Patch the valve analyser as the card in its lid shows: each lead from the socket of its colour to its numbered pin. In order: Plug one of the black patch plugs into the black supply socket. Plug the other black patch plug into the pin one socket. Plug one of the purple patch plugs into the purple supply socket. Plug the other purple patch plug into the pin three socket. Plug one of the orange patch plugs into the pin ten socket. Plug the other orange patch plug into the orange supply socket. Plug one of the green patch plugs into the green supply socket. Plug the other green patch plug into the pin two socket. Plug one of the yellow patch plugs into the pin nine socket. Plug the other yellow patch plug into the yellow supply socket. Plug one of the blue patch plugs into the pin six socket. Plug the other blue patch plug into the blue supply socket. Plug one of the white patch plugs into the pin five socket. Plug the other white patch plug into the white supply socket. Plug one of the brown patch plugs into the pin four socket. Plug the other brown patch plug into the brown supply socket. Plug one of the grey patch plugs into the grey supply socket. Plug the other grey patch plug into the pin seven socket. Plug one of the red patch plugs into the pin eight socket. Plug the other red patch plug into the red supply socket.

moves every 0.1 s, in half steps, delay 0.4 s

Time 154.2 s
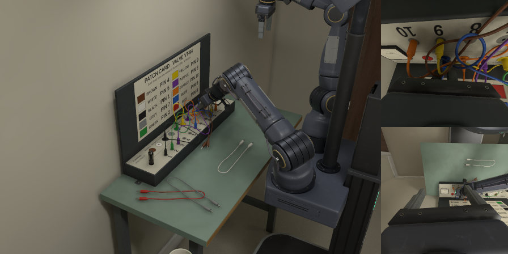C532 R578665699500600499457500410100e639629656 L508759702451576543434500425011e541674610

hold
hold
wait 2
L503496496
L510486490500498500500
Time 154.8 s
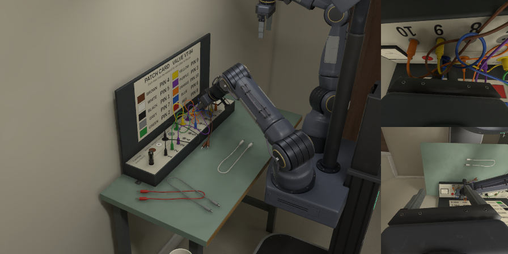C532 R578665699500600499457500410100e639629656 L508759702451576543434500425011e540674610

L519470483
L529450473498496498500
L536434466497494495508
L536422466493490491500
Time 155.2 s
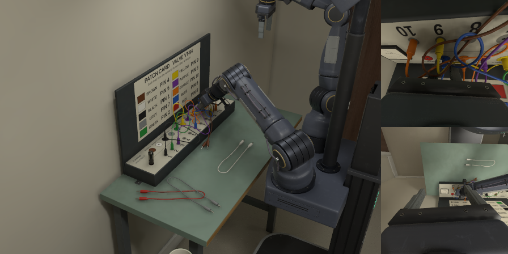C532 R578665699500600499457500410100e639629656 L508759702451576543434500425024e540674609

L534414469490482486500
L529404473483470479500e504482487
L535404472481462470500
L555424455480456462500
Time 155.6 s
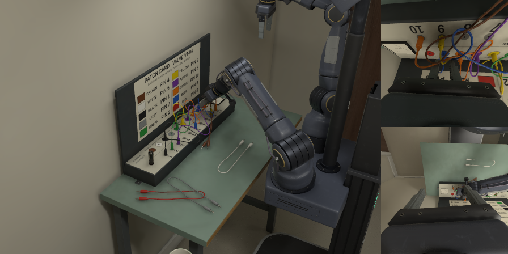C532 R578665699500600499457500410100e639629656 L513750698451577541436500423024e543666605

L578448437481454458500
L592466425485454457500
L599474422489452457500
L602480418491452456500
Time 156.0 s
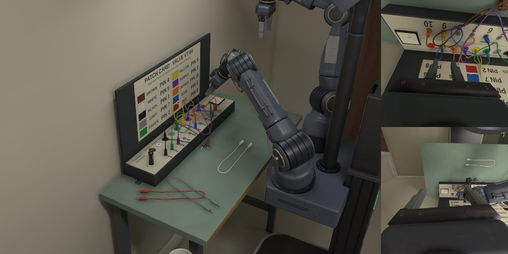C532 R578665699500600499457500410100e639629656 L519732692457587524451500413032e544660602

L600484416494452454500e479470446
L599488412498452453500e470466428
L593494411502452454500e470462416
L584504415508454457500e471464408
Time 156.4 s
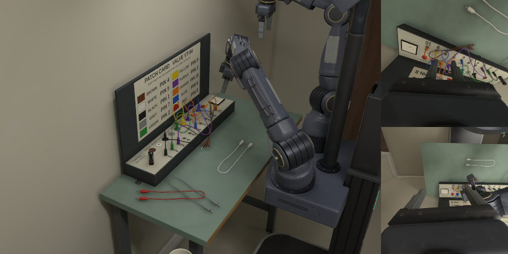C532 R578665699500600499457500410100e639629656 L537724679480598505482501402032e546655598

L575518420510452457500
L554544436513452458500
L530570455518452456500
L505594472519454459500
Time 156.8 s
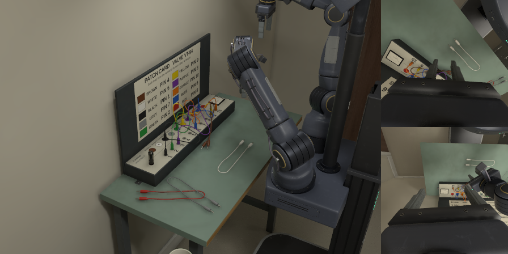C532 R578665699500600499457500410100e639629656 L556721662510599502514500401032e542648585

L490606488521456463500
L483614493524458468500
L481610495525458472500
L485600495525462476500
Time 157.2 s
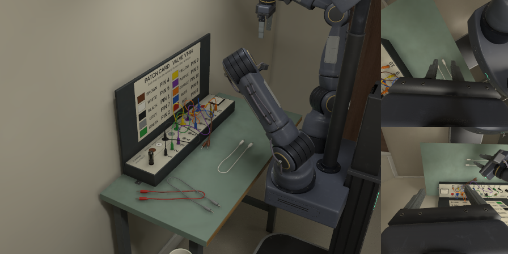C532 R578665698500600499457500410100e639629656 L568729650535592518545500411032e536644568

L489586496522468479500
L494564497519478487500
L498548498514484492500
L502524500507492497500
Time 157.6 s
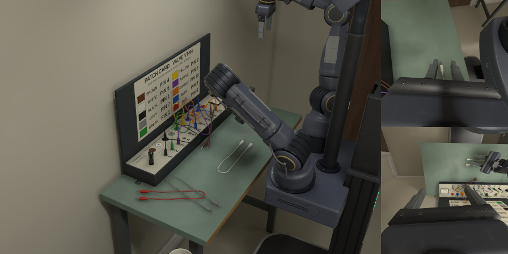C532 R578665699500600499457500410100e639629656 L565751648546577544570500428032e520657564

hold
hold
hold
L500508498500500500492
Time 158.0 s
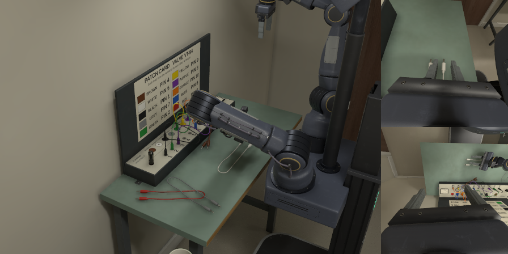C532 R577665698500600499457500410100e639629656 L564766648545565561581500442032e507677560

L502518498
L502530498500498500500
L502534500
L502532500
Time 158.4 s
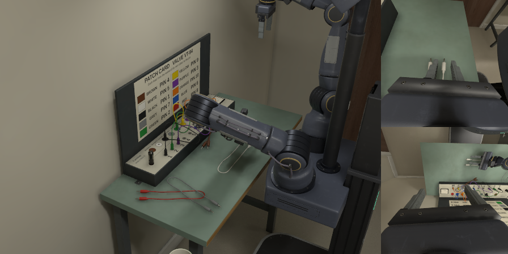C532 R578665698500600499457500410100e639629656 L564767648544564562582500443032e506679560

L502524500
L502514498
L502506498500500500476
hold
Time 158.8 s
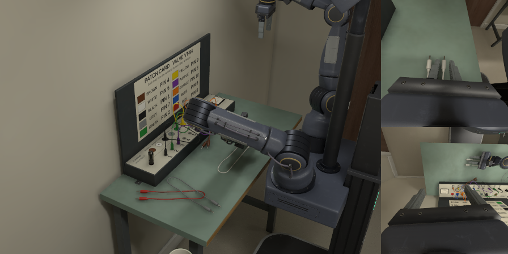C532 R578665698500600499457500410100e639629656 L564772648544564563582500443024e505684562

L502500498500500500500
hold
L502498498
L502484498497502504500
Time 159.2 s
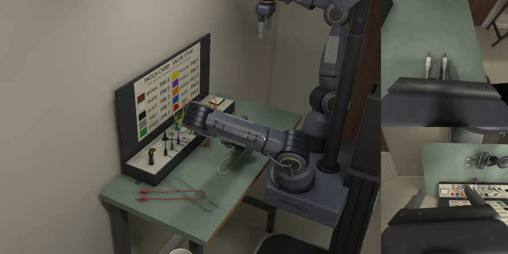C532 R578665698500600499457500410100e639629656 L564776648543564563582500443011e504687562

L498464498493508507500
L486440500483518513500
L467424500474526520500e574366519
L441422502467532529500e581376522
L417434500465536537500e573410525
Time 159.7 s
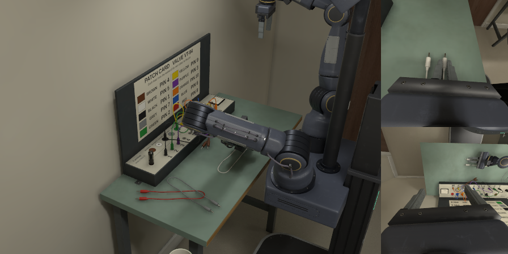C532 R577665698500600499457500410100e639629656 L564775648543565563582500443010e505686563

L400442501466538541500e561442533
L396444502468538543500e550462537
L394442502470538545500
L396442502474538546500
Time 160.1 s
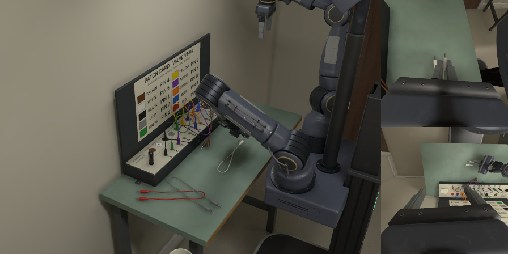C532 R578665698500600499457500410100e639629656 L558762648542579544572500430010e517662567

L394442504477538549500
L391442505481538549500
L389440509483538552500
L393442510487538553500
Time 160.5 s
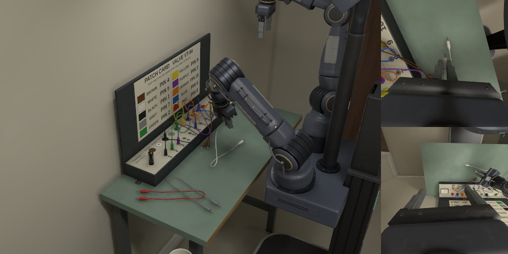C532 R578665699500600499457500410100e639629656 L537750649525596515551501414010e528653573

L405458510491538553500
L415480509495540554500e517494509
L442526506497540554500
L467568502501538553500
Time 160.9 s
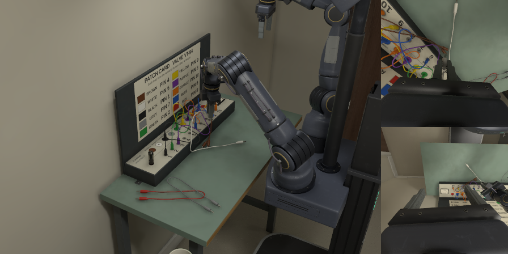C532 R578665699500600499457500410100e639629656 L515737650493600499526501404010e535650579

L490588500505534543500
L500586500504528533500
L504570499503516519500
L504550499
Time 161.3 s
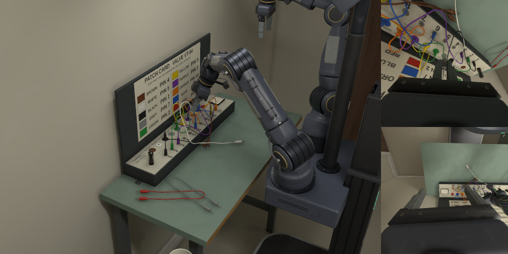C532 R578665698500600499457500410100e639629656 L498733652457590500500500400010e539648582

L503526496
hold
hold
L500498498
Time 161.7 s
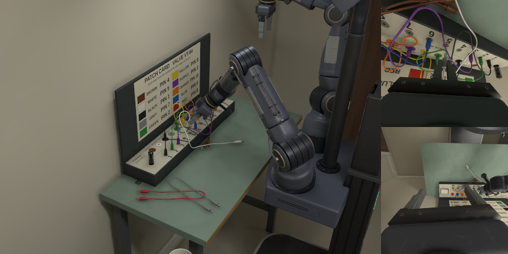C532 R578665699500600499457500410100e639629656 L497750653438577512481500402010e544650590

hold
hold
L500508498
L500516498500500502500
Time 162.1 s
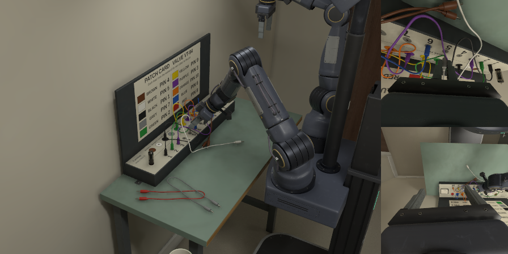C532 R578665699500600499457500410100e639629656 L497753653437577513481500402010e544651592

L498522498
L501524496
L501524496
L503528496e490518512
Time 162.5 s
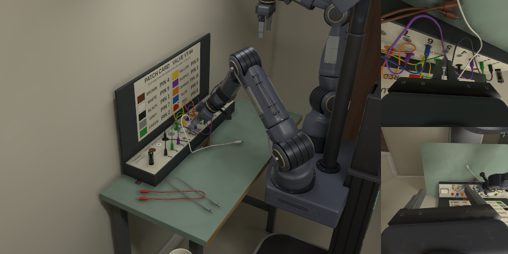C532 R578665699500600499457500410100e639629656 L497754653437577513481500402010e544652592

L503530496
L503536496
hold
hold
